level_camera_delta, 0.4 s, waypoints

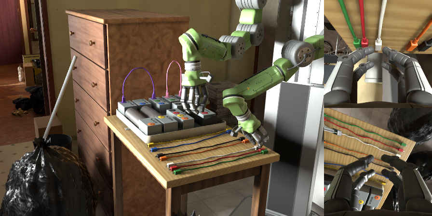R 129 426 1279, 9 99 -9, -69 0 -72, 14, tips 18 -15 147, 18 15 146, -18 15 147, -18 -15 147. L 412 598 1382, 54 81 25, -42 1 91, 16, tips 18 16 147, 18 -16 147, -18 -16 147, -18 16 147. Base. Camera 636, 0 31 95, 100 0 0

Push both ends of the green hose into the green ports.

R499500500t500500500i500501500m500500500r500500500 L499494501500500501499t500500500i500500500m500500500r500501500 B500500500
